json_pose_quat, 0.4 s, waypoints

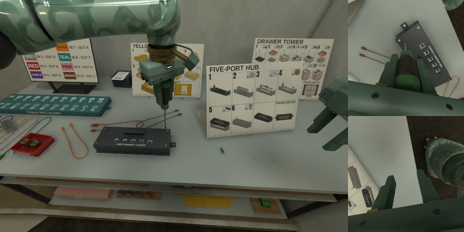R 377 -322 232, 0 0 -100, -100 0 0, 38. L 512 49 230, 1 1 -100, -67 74 0, 29. Base. Camera 175 4 467, 74 4 -68, 5 -100 0
{"right": {"position": [0.377, -0.322, 0.232], "rotation": [0.002, 0.706, -0.708, -0.001], "gripper": 0.038}, "left": {"position": [0.512, 0.049, 0.230], "rotation": [0.007, -0.358, 0.934, 0.003], "gripper": 0.029}, "base": [0.000, 0.000, 0.000]}

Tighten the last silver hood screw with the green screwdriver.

{"left": {"position": [0.498, 0.049, 0.232], "rotation": [0.005, -0.735, 0.678, 0.002], "gripper": 0.019}}
